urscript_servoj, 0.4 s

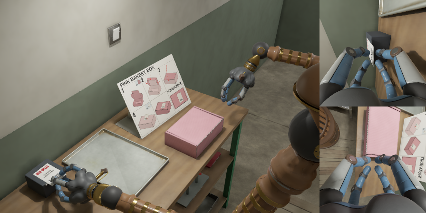R joints 67 62 -89 99 85 -72 51, 693 -261 1006, 15 52 -84, 93 -37 -6, 24, tips 0 -22 179, 22 0 179, 0 21 179, -22 0 179. L joints 46 15 -22 79 33 -19 17, 842 584 919, 93 25 -26, 1 -73 -68, 32, tips 0 26 179, 25 0 178, 0 -25 178, -25 0 178. Torso joints 461. Base. Camera -127 918 1936, 61 -55 -57, -66 -75 0
servoj([1.1669, 1.0758, -1.5508, 1.7342, 1.4793, -1.2491, 0.8902]) # right
rq_move(224) # right
set_thumb([0.000, -0.022, 0.179]) # right
set_index([0.022, 0.000, 0.179]) # right
set_middle([0.000, 0.021, 0.179]) # right
set_ring([-0.022, 0.000, 0.179]) # right
servoj([0.8008, 0.2640, -0.3875, 1.3713, 0.5716, -0.3383, 0.2974]) # left
rq_move(214) # left
set_thumb([0.000, 0.026, 0.179]) # left
set_index([0.025, 0.000, 0.178]) # left
set_middle([0.000, -0.025, 0.178]) # left
set_ring([-0.025, 0.000, 0.178]) # left
set_torso([0.461])
set_base([0.000, 0.000, 0.0000])

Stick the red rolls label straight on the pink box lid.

set_index([0.021, 0.000, 0.179]) # right
servoj([0.7845, 0.2892, -0.3836, 1.3372, 0.5678, -0.3261, 0.3108]) # left
rq_move(213) # left
set_index([0.025, 0.000, 0.179]) # left
set_middle([0.000, -0.026, 0.178]) # left
set_ring([-0.026, 0.000, 0.179]) # left
set_base([0.000, 0.000, -0.0003])
